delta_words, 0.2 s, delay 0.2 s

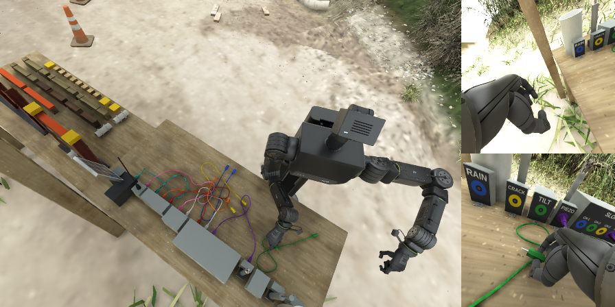R 330 1161 180, 20 95 -25, -79 0 -62, 2, tips 14 28 89, 16 49 92, 5 38 53, -8 36 47, -18 35 42. L 748 1010 99, -25 96 8, 32 0 95, 15, tips 14 -20 90, 14 -59 91, 5 -36 62, -8 -34 55, -18 -33 50. Base. Camera 1182, 8 85 52, 100 -9 0

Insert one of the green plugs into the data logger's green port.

R left 1 down 20 away 1 tipaway 2 cw 2 tipleft 1 close 2t500499500i500500501m500500500r500500500l500500500 L left 1 up 1 tipaway 0 open 1t500500500m500500500r500500499l500500500 B500500500
